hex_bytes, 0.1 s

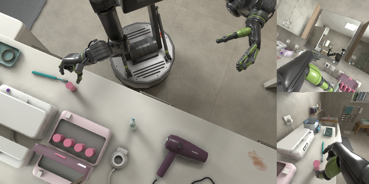R -287 959 278, -27 84 -48, -87 0 49, 41, tips 15 8 124, 15 86 125, 6 44 74, -10 40 66, -22 39 60. L 304 726 296, -85 24 -46, -37 35 86, 96, tips 15 12 123, 21 -106 124, 4 -106 125, -13 -107 122, -28 -104 102. Camera 1089, 0 98 22, 100 0 0

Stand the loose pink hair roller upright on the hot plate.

7B080C8507FB7EC81C933800800800800800800800800800800800800800800800800800800800800800000800800800800800800800800800800800800800800800
